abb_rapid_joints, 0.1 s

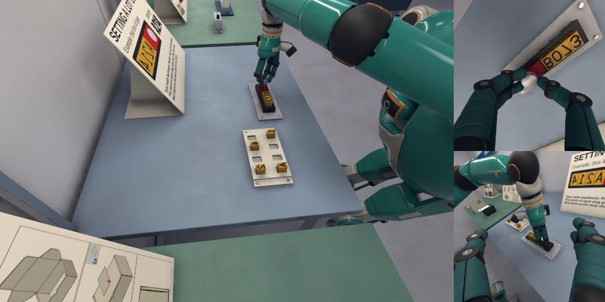R joints 45 53 32 124 -72 78 -93, 454 -217 230, 41 88 -23, 85 -46 -23, 126, tips 0 -75 146, 12 74 147, -12 74 147. L joints 137 23 -95 64 -63 82 128, 527 -101 65, -1 -1 -100, 48 88 -1, 17, tips 0 20 144, 12 -13 146, -12 -16 146. Torso joints 379. Base. Camera 545 587 495, 10 -63 -77, -99 -16 0
T_ROB_R: MoveAbsJ [45.1,53.3,31.9,123.5,-72.3,77.7,-92.7], vmax, fine, tool0;
T_ROB_R: g_MoveTo 126.1;
T_ROB_R: Set_thumb [0.0,-74.9,145.6];
T_ROB_R: Set_index [11.5,73.6,146.7];
T_ROB_R: Set_middle [-11.5,73.6,146.7];
T_ROB_L: MoveAbsJ [136.7,22.5,-94.9,64.4,-63.4,81.6,128.0], vmax, fine, tool0;
T_ROB_L: g_MoveTo 17.4;
T_ROB_L: Set_thumb [0.0,20.4,144.2];
T_ROB_L: Set_index [11.5,-12.6,145.7];
T_ROB_L: Set_middle [-11.5,-15.6,146.2];
Set_torso [379.4];
Set_base [0.0,0.0,0.0];

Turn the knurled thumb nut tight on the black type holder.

T_ROB_L: MoveAbsJ [135.0,22.8,-91.9,64.5,-66.4,83.3,102.3], vmax, fine, tool0;
T_ROB_L: g_MoveTo 2.1;
T_ROB_L: Set_thumb [0.0,-3.1,133.7];
T_ROB_L: Set_index [11.5,4.9,137.7];
T_ROB_L: Set_middle [-11.5,5.8,137.2];
Set_base [0.1,0.0,0.0];
